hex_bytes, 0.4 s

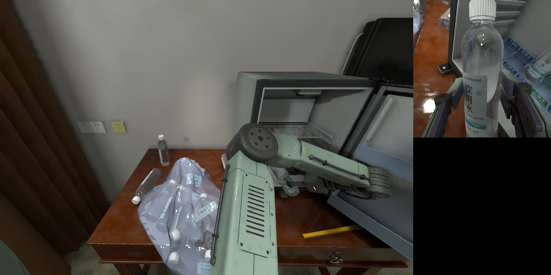R 326 433 454, -50 55 67, 62 -31 72, 52. Base. Camera 582, 0 48 88, 100 0 0

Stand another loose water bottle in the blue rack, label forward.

93587C8C4676C4FB379CB800800800
